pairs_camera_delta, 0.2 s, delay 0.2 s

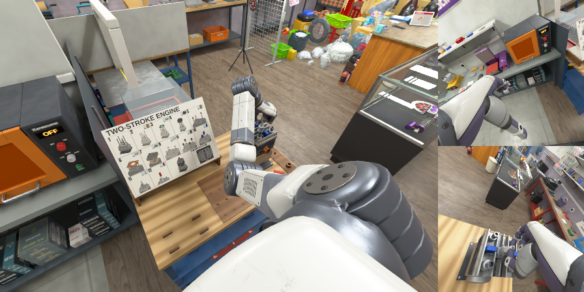R 185 -96 847, 0 68 73, 97 -18 17, 0, tips 17 37 106, 18 58 108, 6 45 63, -10 42 56, -22 42 51. L -575 327 120, 12 58 80, 70 52 -49, 96, tips 15 12 123, 21 -106 124, 4 -106 125, -13 -107 122, -28 -104 102. Base. Head -44 47. Camera 825, 0 -68 -73

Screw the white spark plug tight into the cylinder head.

R: position x=-1 y=+1 z=-1 rotation rx=-0.3 ry=+22.0 rz=+23.2 thumb thumb_x=+5 thumb_y=+29 thumb_z=-24 index index_x=+8 index_y=-31 index_z=-28 middle middle_x=+0 middle_y=+0 middle_z=+0 ring ring_x=+0 ring_y=+0 ring_z=+0 little little_x=+1 little_y=-1 little_z=+1 | L: position x=+1 y=+0 z=+0 | base forward=+0 left=+0 turn_left=+0.0
